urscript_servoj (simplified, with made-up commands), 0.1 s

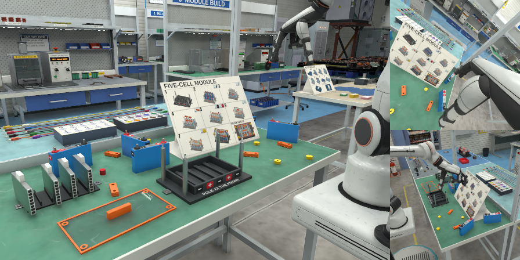R joints 34 -12 100 2 73 -59, 506 -189 372, 0 0 -100, 100 0 0, 136, tips 21 -16 175, 34 148 177, 9 149 178, -14 57 93, -30 55 85. Torso joints 496. Base. Camera -221 799 438, 77 -56 -30, -58 -81 1
servoj([0.5918, -0.2043, 1.7388, 0.0360, 1.2747, -1.0380])
rq_move(0)
set_thumb([0.021, -0.016, 0.175])
set_index([0.034, 0.148, 0.177])
set_middle([0.009, 0.149, 0.178])
set_ring([-0.014, 0.057, 0.093])
set_little([-0.030, 0.055, 0.085])
set_torso([0.496])
set_base([0.000, 0.000, 0.0000])

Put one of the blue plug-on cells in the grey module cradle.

servoj([0.5906, -0.2065, 1.7406, 0.0350, 1.2729, -1.0362])
set_thumb([0.021, -0.015, 0.175])
set_index([0.034, 0.149, 0.177])
set_ring([-0.014, 0.056, 0.094])
set_little([-0.030, 0.056, 0.085])
set_base([0.012, -0.019, -0.0005])
